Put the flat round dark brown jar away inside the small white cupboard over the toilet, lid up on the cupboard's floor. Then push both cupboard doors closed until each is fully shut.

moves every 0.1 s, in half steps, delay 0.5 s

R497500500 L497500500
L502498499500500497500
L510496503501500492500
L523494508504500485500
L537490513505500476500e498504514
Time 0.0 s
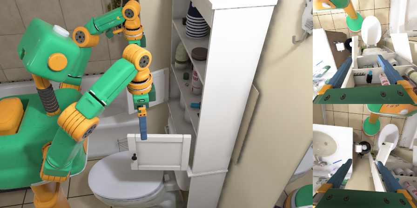C541 R492639381500600500485500599080e457604353 L482638454501600500484500599080e437604460

L548486515506502468500e497506522
L554484520506502464500e491506524
L557482520506500461500e489508523
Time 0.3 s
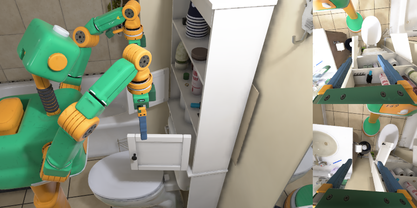C541 R492639381500600500485500599080e457604353 L482638455502600500484500599080e438604460

L559480519506500461500e489508525
L559478519508502460500e491510529
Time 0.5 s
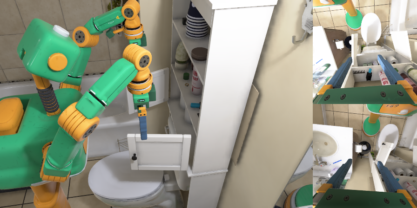C541 R492639381500600500485500599080e457604353 L485637455507600501484500599080e437604461

L559478519508502460500e491512531
L559478519505500459500e494516532
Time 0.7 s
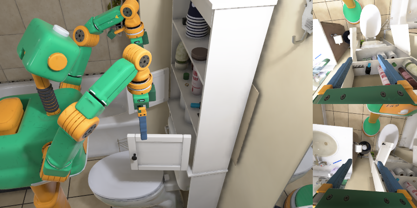C541 R492639381500600500485500599080e457604353 L490636457517599503485500599080e437605463

L559478519505500459500e495518531
L557478520506500461500e496520532
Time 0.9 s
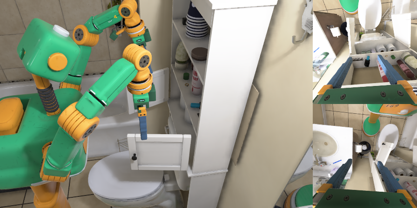C541 R492639381500600500485500599080e457604353 L496634459530595504485500599080e436605465

L556476519508502460500e499522533
L555476517506502461500e502524530
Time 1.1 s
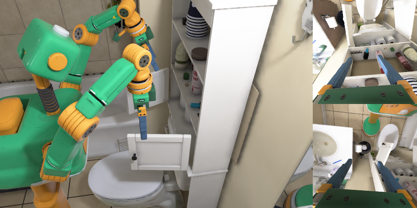C541 R492639381500600500485500599080e457604353 L501633461539592506485500599080e435606468

L549476516506500464500e503522525
L539480513503500470500
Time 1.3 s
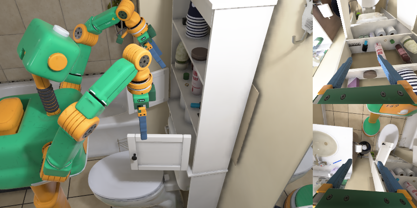C541 R492639381500600500485500599080e457604353 L509630463555583508486500599080e434608471

L525486507503502480500
L511494502503502488500
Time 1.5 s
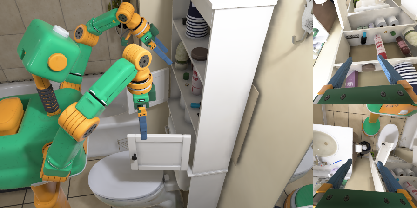C541 R492639381500600500485500599080e457604353 L515628465566575509486500599080e434610474

hold
hold
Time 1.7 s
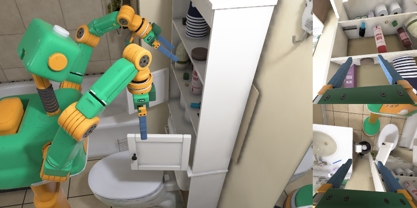C541 R492639381500600500485500599080e457604353 L521625467575565510487500599080e434612477

hold
hold
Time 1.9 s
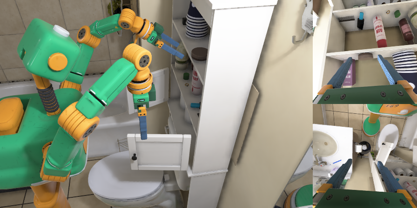C541 R492639381500600500485500599080e457604353 L525623469582557511487500599080e434614479

hold
L498500497
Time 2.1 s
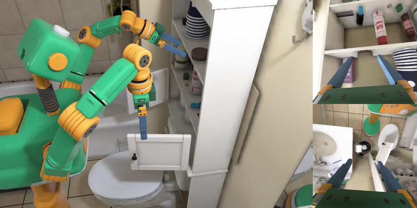C541 R492639381500600500485500599080e457604353 L527622469584554511487500599080e434615480

hold
hold
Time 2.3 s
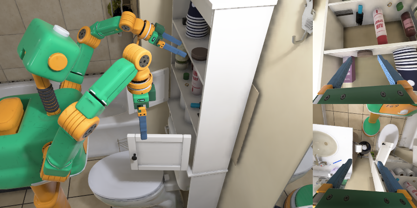C541 R492639381500600500485500599080e457604353 L527622470585552511487500599080e434615480

L498500497
L506504498500498500500
L520512500
L534518502
L545522504500500500500
L548520505
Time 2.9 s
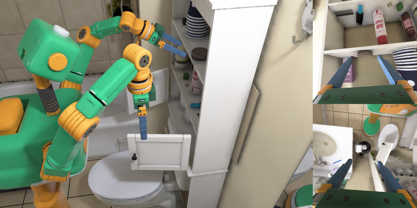C541 R492639381500600500485500599080e457604353 L527622469585552511487500599080e434615480

L545514504
L540508503
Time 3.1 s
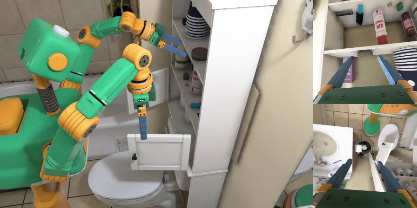C541 R492639381500600500485500599080e457604353 L527623469585552511487500599080e435615480

L537506503
L532504504
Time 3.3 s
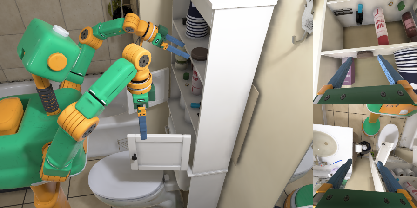C541 R491639381500600500485500599080e457604353 L530624470584552512487500599080e437615479

L527504503
L514502499
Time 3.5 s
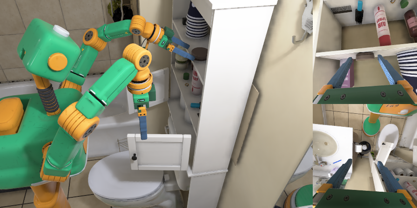C541 R492639381500600500485500599080e457604353 L535627470584553511487500599080e441616477

hold
hold
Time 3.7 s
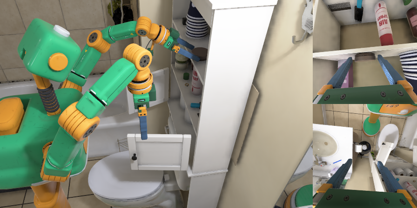C541 R492639381500600499485501599080e457604353 L542628471584553511487500599080e445617475

L494498499500500500460
L497498500500500500460
